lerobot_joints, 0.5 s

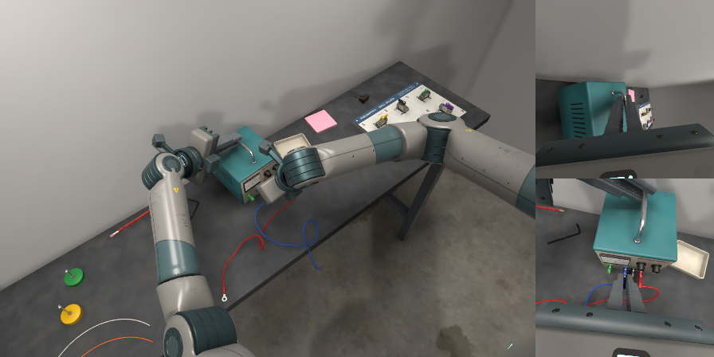R joints 64 25 -72 104 -140 92 72, 695 -92 45, 49 -2 -87, -5 -100 0, 8. L joints 63 6 -42 52 -90 60 26, 828 -105 140, 22 -87 -44, -2 -46 89, 8. Torso joints 717. Camera 259 255 847, 47 -38 -80, -68 -73 -5
{"right_j1.pos": 64.4, "right_j2.pos": 25.3, "right_j3.pos": -72.1, "right_j4.pos": 103.6, "right_j5.pos": -140.0, "right_j6.pos": 92.4, "right_j7.pos": 72.1, "right_grip.pos": 6, "left_j1.pos": 63.1, "left_j2.pos": 5.6, "left_j3.pos": -42.4, "left_j4.pos": 51.5, "left_j5.pos": -89.9, "left_j6.pos": 59.8, "left_j7.pos": 26.5, "left_grip.pos": 6, "t1.pos": 716.9}

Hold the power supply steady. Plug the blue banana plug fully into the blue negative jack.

{"right_j1.pos": 64.9, "right_j2.pos": 24.8, "right_j3.pos": -72.0, "right_j4.pos": 100.8, "right_j5.pos": -140.0, "right_j6.pos": 90.8, "right_j7.pos": 70.6, "right_grip.pos": 0, "left_j1.pos": 63.1, "left_j2.pos": 5.3, "left_j3.pos": -42.6, "left_j4.pos": 50.3, "left_j5.pos": -90.0, "left_j6.pos": 60.0, "left_j7.pos": 25.2, "left_grip.pos": 0, "t1.pos": 716.5}
